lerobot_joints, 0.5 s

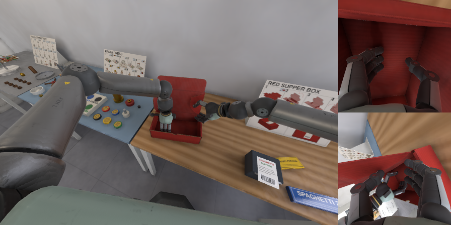R joints 86 55 -100 115 -28 -11 -90, 596 -91 139, 49 59 -64, -41 -49 -77, 46, tips 0 -33 145, 23 30 147, 0 30 147, -23 30 146. L joints 93 21 -110 94 -68 -7 -19, 558 84 26, 16 -1 -99, 99 -2 16, 50, tips 0 34 145, 23 -33 147, 0 -33 147, -23 -33 147. Torso joints 682. Base. Camera 129 9 627, 66 10 -74, 14 -99 0
{"right_j1.pos": 86.3, "right_j2.pos": 55.4, "right_j3.pos": -100.5, "right_j4.pos": 114.6, "right_j5.pos": -27.9, "right_j6.pos": -11.2, "right_j7.pos": -90.3, "right_grip.pos": 36, "right_thumb_x.pos": 0.0, "right_thumb_y.pos": -33.3, "right_thumb_z.pos": 145.4, "right_index_x.pos": 23.0, "right_index_y.pos": 30.2, "right_index_z.pos": 146.6, "right_middle_x.pos": 0.0, "right_middle_y.pos": 30.3, "right_middle_z.pos": 146.7, "right_ring_x.pos": -23.0, "right_ring_y.pos": 30.2, "right_ring_z.pos": 146.3, "left_j1.pos": 92.9, "left_j2.pos": 21.0, "left_j3.pos": -109.8, "left_j4.pos": 93.7, "left_j5.pos": -68.0, "left_j6.pos": -7.0, "left_j7.pos": -18.7, "left_grip.pos": 39, "left_thumb_x.pos": 0.0, "left_thumb_y.pos": 34.4, "left_thumb_z.pos": 145.2, "left_index_x.pos": 23.0, "left_index_y.pos": -32.6, "left_index_z.pos": 146.7, "left_middle_x.pos": 0.0, "left_middle_y.pos": -33.0, "left_middle_z.pos": 146.7, "left_ring_x.pos": -23.0, "left_ring_y.pos": -33.1, "left_ring_z.pos": 146.8, "t1.pos": 682.1, "forward.pos": 0.0, "left.pos": 0.0, "turn_left.pos": 0.0}

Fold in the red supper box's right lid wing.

{"right_j1.pos": 86.3, "right_j2.pos": 57.2, "right_j3.pos": -100.5, "right_j4.pos": 116.8, "right_j5.pos": -28.0, "right_j6.pos": -12.5, "right_j7.pos": -90.0, "right_grip.pos": 38, "right_thumb_x.pos": 0.0, "right_thumb_y.pos": -35.4, "right_thumb_z.pos": 145.7, "right_index_x.pos": 23.0, "right_index_y.pos": 30.1, "right_index_z.pos": 146.8, "right_middle_x.pos": 0.0, "right_middle_y.pos": 29.8, "right_middle_z.pos": 147.0, "right_ring_x.pos": -23.0, "right_ring_y.pos": 30.3, "right_ring_z.pos": 146.2, "left_j1.pos": 91.7, "left_j2.pos": 21.1, "left_j3.pos": -110.9, "left_j4.pos": 94.1, "left_j5.pos": -66.7, "left_j6.pos": -9.6, "left_j7.pos": -18.4, "left_grip.pos": 43, "left_thumb_x.pos": 0.0, "left_thumb_y.pos": 34.8, "left_thumb_z.pos": 145.2, "left_index_x.pos": 23.0, "left_index_y.pos": -44.6, "left_index_z.pos": 147.7, "left_middle_x.pos": 0.0, "left_middle_y.pos": -36.8, "left_middle_z.pos": 148.3, "left_ring_x.pos": -23.0, "left_ring_y.pos": -36.9, "left_ring_z.pos": 148.5, "t1.pos": 681.4, "forward.pos": 0.0, "left.pos": 0.0, "turn_left.pos": 0.0}
